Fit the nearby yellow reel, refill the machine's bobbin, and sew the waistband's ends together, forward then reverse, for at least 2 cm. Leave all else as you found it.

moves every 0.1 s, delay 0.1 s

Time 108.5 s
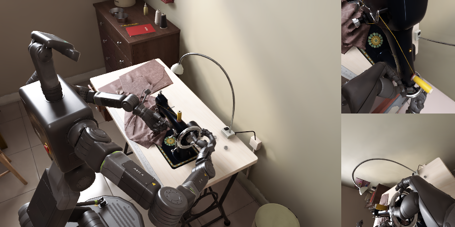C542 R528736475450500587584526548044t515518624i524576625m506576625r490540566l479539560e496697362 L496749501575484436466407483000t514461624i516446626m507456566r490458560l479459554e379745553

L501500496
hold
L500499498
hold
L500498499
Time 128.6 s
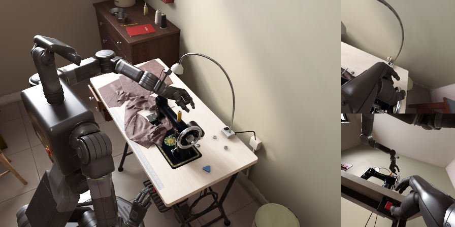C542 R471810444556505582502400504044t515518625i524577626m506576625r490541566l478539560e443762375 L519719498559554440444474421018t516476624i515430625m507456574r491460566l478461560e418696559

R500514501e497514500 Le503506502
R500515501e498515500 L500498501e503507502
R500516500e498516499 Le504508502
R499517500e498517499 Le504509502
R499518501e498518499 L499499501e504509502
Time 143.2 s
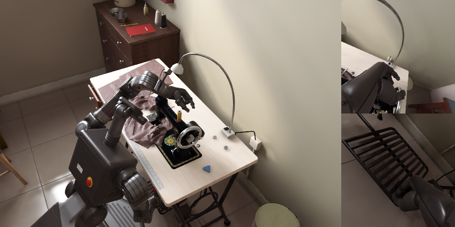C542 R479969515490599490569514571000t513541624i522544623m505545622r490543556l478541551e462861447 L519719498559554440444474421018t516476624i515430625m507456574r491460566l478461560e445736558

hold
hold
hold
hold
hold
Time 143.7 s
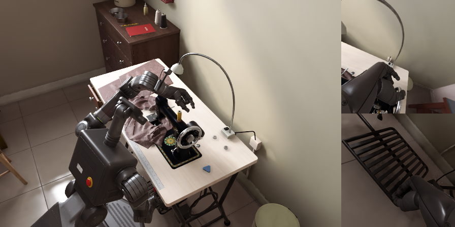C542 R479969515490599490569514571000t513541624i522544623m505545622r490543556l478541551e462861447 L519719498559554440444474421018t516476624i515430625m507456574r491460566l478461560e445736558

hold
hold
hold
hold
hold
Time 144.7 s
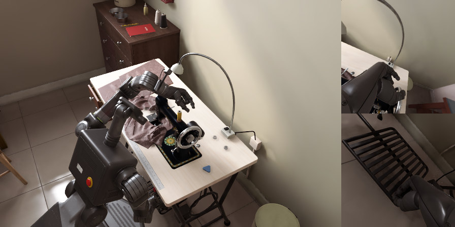C542 R479969515490599490569514571000t513541624i522544623m505545622r490543556l478541551e462861447 L519719498559554440444474421018t516476624i515430625m507456574r491460566l478461560e445736558

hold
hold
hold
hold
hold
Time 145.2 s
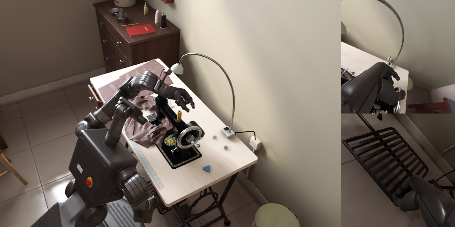C542 R479969515490599490569514571000t513541624i522544623m505545622r490543556l478541551e462861447 L519719498559554440444474421018t516476624i515430625m507456574r491460566l478461560e445736558

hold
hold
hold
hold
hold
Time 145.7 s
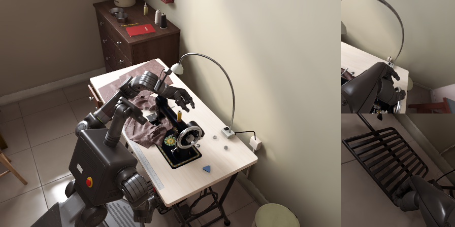C542 R479969515490599490569514571000t513541624i522544623m505545622r490543556l478541551e462861447 L519719498559554440444474421018t516476624i515430625m507456574r491460566l478461560e445736558

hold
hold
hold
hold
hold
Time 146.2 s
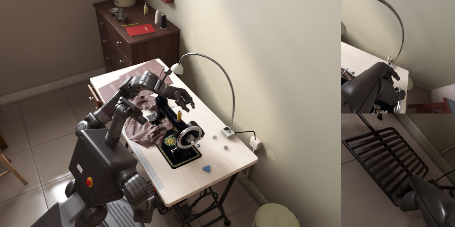C542 R479969515490599490569514571000t513541624i522544623m505545622r490543556l478541551e462861447 L519719498559554440444474421018t516476624i515430625m507456574r491460566l478461560e445736558

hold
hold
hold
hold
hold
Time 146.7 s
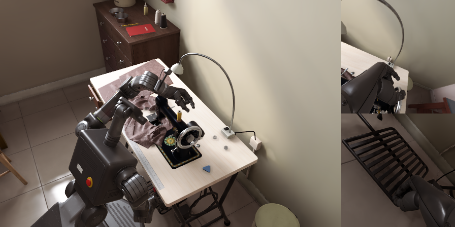C542 R479969515490599490569514571000t513541624i522544623m505545622r490543556l478541551e462861447 L519719498559554440444474421018t516476624i515430625m507456574r491460566l478461560e445736558

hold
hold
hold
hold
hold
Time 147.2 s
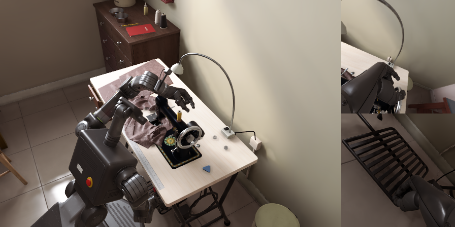C542 R479969515490599490569514571000t513541624i522544623m505545622r490543556l478541551e462861447 L519719498559554440444474421018t516476624i515430625m507456574r491460566l478461560e445736558

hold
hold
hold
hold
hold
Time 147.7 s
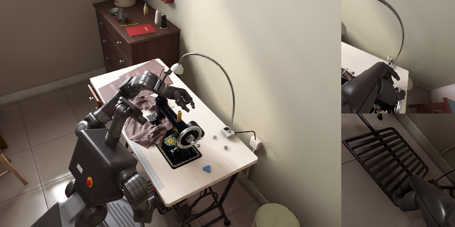C542 R479969515490599490569514571000t513541624i522544623m505545622r490543556l478541551e462861447 L519719498559554440444474421018t516476624i515430625m507456574r491460566l478461560e445736558

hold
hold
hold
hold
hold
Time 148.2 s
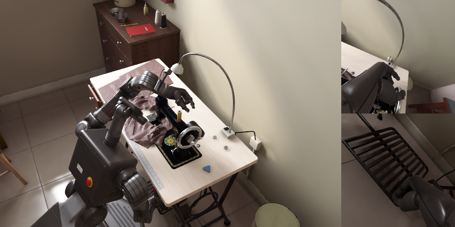C542 R479969515490599490569514571000t513541624i522544623m505545622r490543556l478541551e462861447 L519719498559554440444474421018t516476624i515430625m507456574r491460566l478461560e445736558

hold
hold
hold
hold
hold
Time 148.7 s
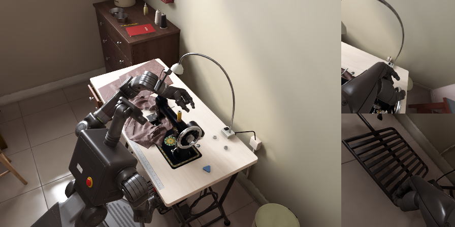C542 R479969515490599490569514571000t513541624i522544623m505545622r490543556l478541551e462861447 L519719498559554440444474421018t516476624i515430625m507456574r491460566l478461560e445736558

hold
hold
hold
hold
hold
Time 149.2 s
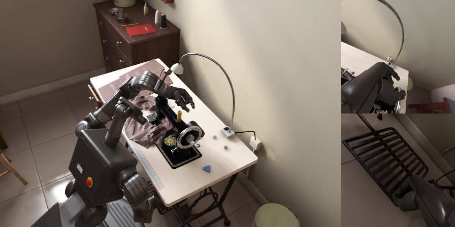C542 R479969515490599490569514571000t513541624i522544623m505545622r490543556l478541551e462861447 L519719498559554440444474421018t516476624i515430625m507456574r491460566l478461560e445736558

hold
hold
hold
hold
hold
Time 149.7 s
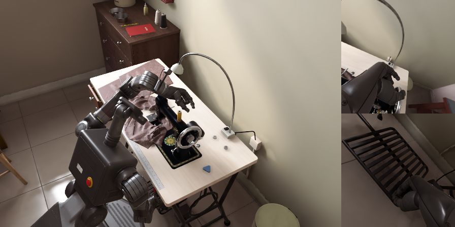C542 R479969515490599490569514571000t513541624i522544623m505545622r490543556l478541551e462861447 L519719498559554440444474421018t516476624i515430625m507456574r491460566l478461560e445736558

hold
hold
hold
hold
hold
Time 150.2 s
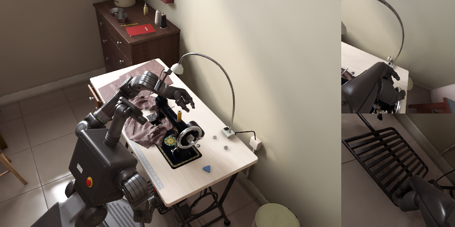C542 R479969515490599490569514571000t513541624i522544623m505545622r490543556l478541551e462861447 L519719498559554440444474421018t516476624i515430625m507456574r491460566l478461560e445736558

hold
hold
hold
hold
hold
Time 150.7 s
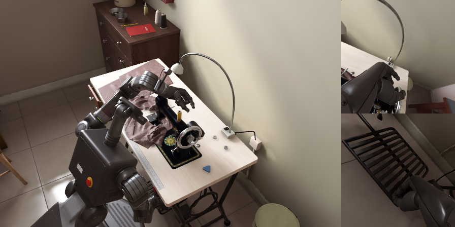C542 R479969515490599490569514571000t513541624i522544623m505545622r490543556l478541551e462861447 L519719498559554440444474421018t516476624i515430625m507456574r491460566l478461560e445736558

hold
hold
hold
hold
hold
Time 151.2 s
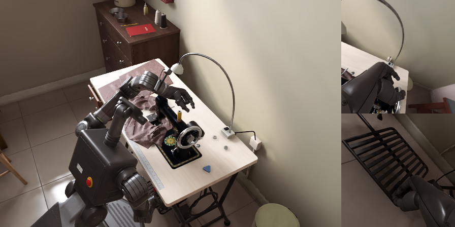C542 R479969515490599490569514571000t513541624i522544623m505545622r490543556l478541551e462861447 L519719498559554440444474421018t516476624i515430625m507456574r491460566l478461560e445736558

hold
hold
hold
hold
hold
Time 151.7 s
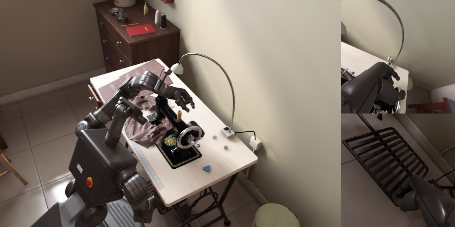C542 R479969515490599490569514571000t513541624i522544623m505545622r490543556l478541551e462861447 L519719498559554440444474421018t516476624i515430625m507456574r491460566l478461560e445736558

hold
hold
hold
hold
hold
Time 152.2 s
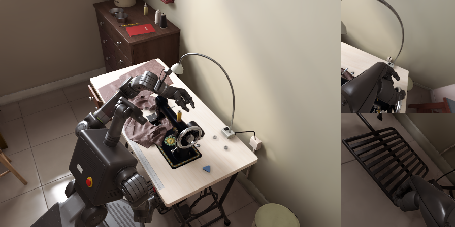C542 R479969515490599490569514571000t513541624i522544623m505545622r490543556l478541551e462861447 L519719498559554440444474421018t516476624i515430625m507456574r491460566l478461560e445736558

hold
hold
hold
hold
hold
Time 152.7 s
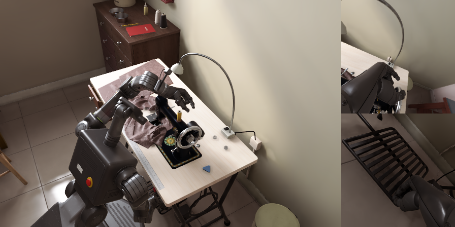C542 R479969515490599490569514571000t513541624i522544623m505545622r490543556l478541551e462861447 L519719498559554440444474421018t516476624i515430625m507456574r491460566l478461560e445736558

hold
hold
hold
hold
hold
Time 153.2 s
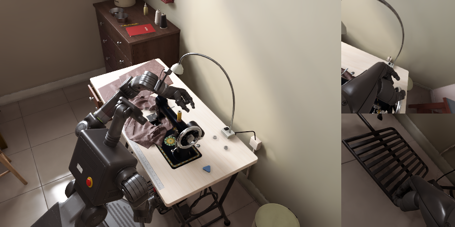C542 R479969515490599490569514571000t513541624i522544623m505545622r490543556l478541551e462861447 L519719498559554440444474421018t516476624i515430625m507456574r491460566l478461560e445736558

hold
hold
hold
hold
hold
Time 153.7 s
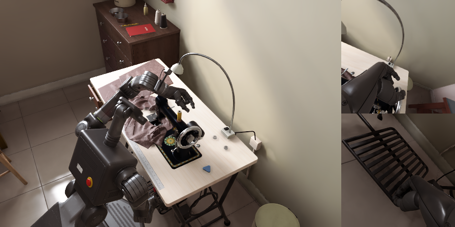C542 R479969515490599490569514571000t513541624i522544623m505545622r490543556l478541551e462861447 L519719498559554440444474421018t516476624i515430625m507456574r491460566l478461560e445736558

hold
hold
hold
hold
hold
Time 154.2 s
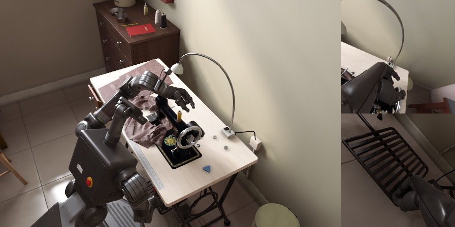C542 R479969515490599490569514571000t513541624i522544623m505545622r490543556l478541551e462861447 L519719498559554440444474421018t516476624i515430625m507456574r491460566l478461560e445736558

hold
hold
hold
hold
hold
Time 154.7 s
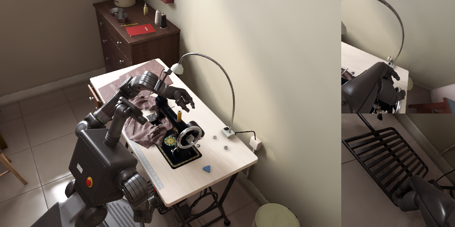C542 R479969515490599490569514571000t513541624i522544623m505545622r490543556l478541551e462861447 L519719498559554440444474421018t516476624i515430625m507456574r491460566l478461560e445736558

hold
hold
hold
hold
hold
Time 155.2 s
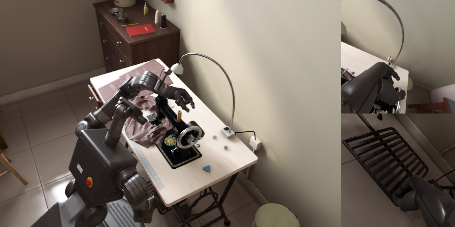C542 R479969515490599490569514571000t513541624i522544623m505545622r490543556l478541551e462861447 L519719498559554440444474421018t516476624i515430625m507456574r491460566l478461560e445736558

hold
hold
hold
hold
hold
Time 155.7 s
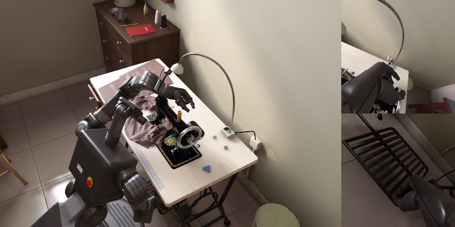C542 R479969515490599490569514571000t513541624i522544623m505545622r490543556l478541551e462861447 L519719498559554440444474421018t516476624i515430625m507456574r491460566l478461560e445736558

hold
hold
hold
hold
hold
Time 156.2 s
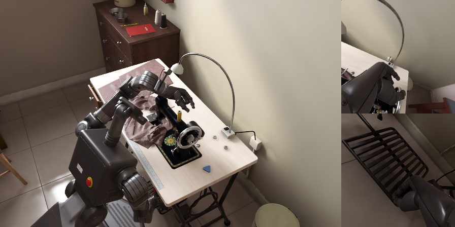C542 R479969515490599490569514571000t513541624i522544623m505545622r490543556l478541551e462861447 L519719498559554440444474421018t516476624i515430625m507456574r491460566l478461560e445736558

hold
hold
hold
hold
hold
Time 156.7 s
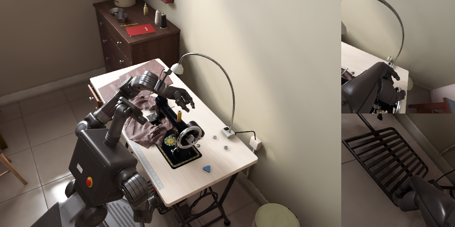C542 R479969515490599490569514571000t513541624i522544623m505545622r490543556l478541551e462861447 L519719498559554440444474421018t516476624i515430625m507456574r491460566l478461560e445736558

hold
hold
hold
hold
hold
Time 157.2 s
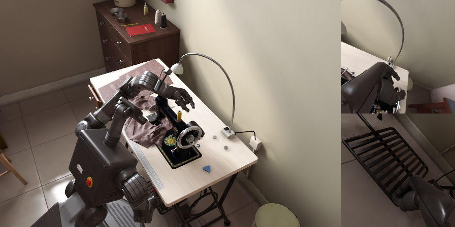C542 R479969515490599490569514571000t513541624i522544623m505545622r490543556l478541551e462861447 L519719498559554440444474421018t516476624i515430625m507456574r491460566l478461560e445736558

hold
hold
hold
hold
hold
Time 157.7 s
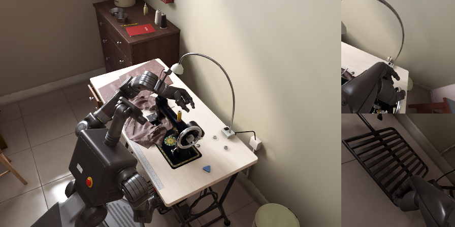C542 R479969515490599490569514571000t513541624i522544623m505545622r490543556l478541551e462861447 L519719498559554440444474421018t516476624i515430625m507456574r491460566l478461560e445736558

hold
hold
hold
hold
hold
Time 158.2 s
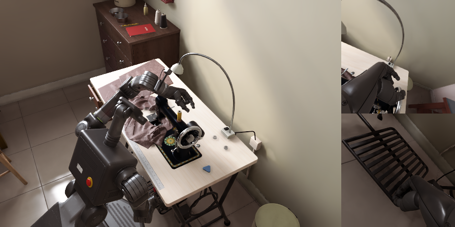C542 R479969515490599490569514571000t513541624i522544623m505545622r490543556l478541551e462861447 L519719498559554440444474421018t516476624i515430625m507456574r491460566l478461560e445736558

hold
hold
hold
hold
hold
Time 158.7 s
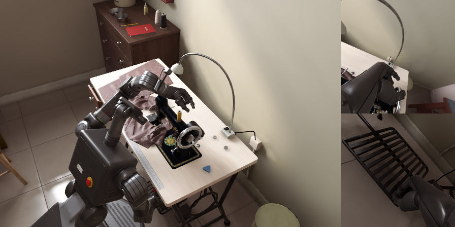C542 R479969515490599490569514571000t513541624i522544623m505545622r490543556l478541551e462861447 L519719498559554440444474421018t516476624i515430625m507456574r491460566l478461560e445736558

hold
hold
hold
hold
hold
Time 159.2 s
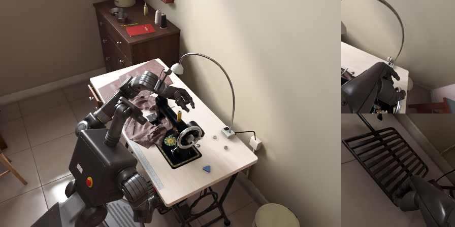C542 R479969515490599490569514571000t513541624i522544623m505545622r490543556l478541551e462861447 L519719498559554440444474421018t516476624i515430625m507456574r491460566l478461560e445736558

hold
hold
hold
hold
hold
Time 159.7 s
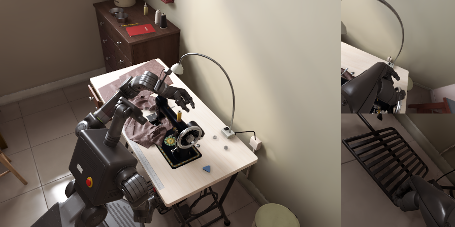C542 R479969515490599490569514571000t513541624i522544623m505545622r490543556l478541551e462861447 L519719498559554440444474421018t516476624i515430625m507456574r491460566l478461560e445736558

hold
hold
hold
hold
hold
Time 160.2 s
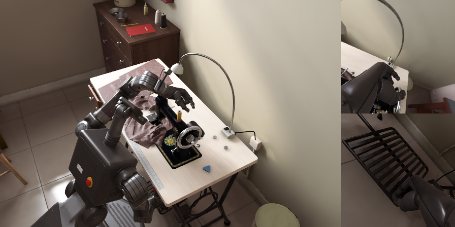C542 R479969515490599490569514571000t513541624i522544623m505545622r490543556l478541551e462861447 L519719498559554440444474421018t516476624i515430625m507456574r491460566l478461560e445736558

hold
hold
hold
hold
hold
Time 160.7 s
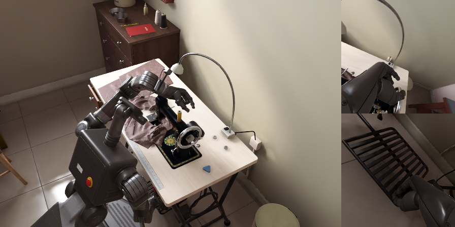C542 R479969515490599490569514571000t513541624i522544623m505545622r490543556l478541551e462861447 L519719498559554440444474421018t516476624i515430625m507456574r491460566l478461560e445736558

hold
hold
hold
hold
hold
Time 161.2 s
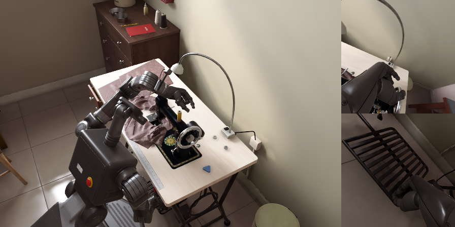C542 R479969515490599490569514571000t513541624i522544623m505545622r490543556l478541551e462861447 L519719498559554440444474421018t516476624i515430625m507456574r491460566l478461560e445736558

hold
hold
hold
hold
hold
